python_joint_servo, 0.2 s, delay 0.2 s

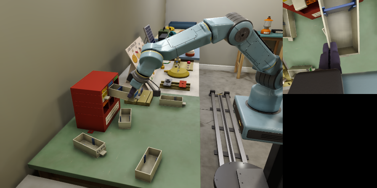R joints -43 48 -21 67 -15 52 24, 681 337 163, 46 -4 -89, -9 -100 0, 2. Torso joints 503. Base. Camera 449 1073 552, 22 -87 -45, -97 -24 -1
arm.servo_j([-0.757, 0.837, -0.366, 1.166, -0.261, 0.908, 0.426])
arm.gripper.move(0.002)
torso.move(0.503)
base.move(0.000, 0.000, 0.000)

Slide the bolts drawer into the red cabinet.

arm.servo_j([-0.721, 0.849, -0.336, 1.119, -0.258, 0.954, 0.362])
arm.gripper.move(0.000)
